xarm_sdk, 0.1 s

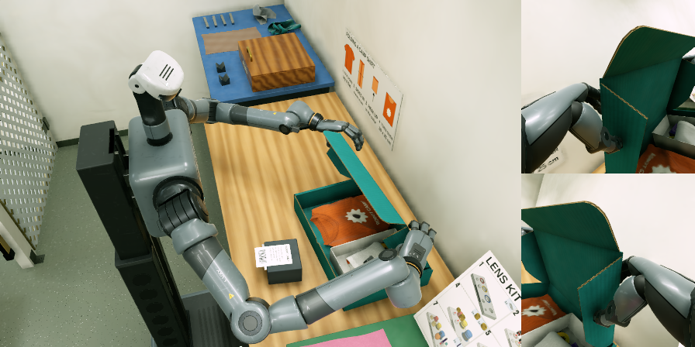R 651 -306 250, 26 64 -73, 71 38 59, 57, tips 17 10 124, 27 84 125, 6 84 125, -16 84 121. L 636 86 253, 32 -61 -72, -74 31 -59, 58, tips 17 -10 124, 27 -84 125, 6 -84 124, -16 -84 121. Base. Camera 150 -935 1214, 12 71 -69, 97 -23 -6
right.set_servo_cartesian([650.9, -306.3, 250.3, 140.9, -20.7, 134.2])
right.set_gripper_position(507)
right.move_thumb(17.0, 9.8, 123.9)
right.move_index(26.9, 83.6, 124.7)
right.move_middle(5.6, 83.5, 124.6)
right.move_ring(-15.9, 84.3, 120.8)
left.set_servo_cartesian([635.9, 85.7, 253.5, -140.5, -20.7, -129.2])
left.set_gripper_position(510)
left.move_thumb(17.0, -9.9, 123.8)
left.move_index(26.9, -84.0, 124.7)
left.move_middle(5.6, -84.2, 124.5)
left.move_ring(-15.9, -84.2, 121.2)
base.move(0.0, 0.0, 0.0)

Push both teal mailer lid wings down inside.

right.set_servo_cartesian([646.2, -305.4, 247.1, 140.7, -20.8, 134.2])
right.set_gripper_position(502)
right.move_thumb(19.0, 11.1, 124.0)
right.move_index(26.6, 83.8, 124.7)
right.move_middle(5.6, 83.7, 124.6)
right.move_ring(-15.6, 84.5, 120.8)
left.set_servo_cartesian([630.4, 84.5, 249.3, -140.5, -20.9, -129.2])
left.set_gripper_position(507)
left.move_thumb(19.7, -10.2, 124.0)
left.move_index(26.8, -84.2, 124.7)
left.move_middle(5.6, -83.5, 124.4)
left.move_ring(-16.1, -84.7, 121.2)
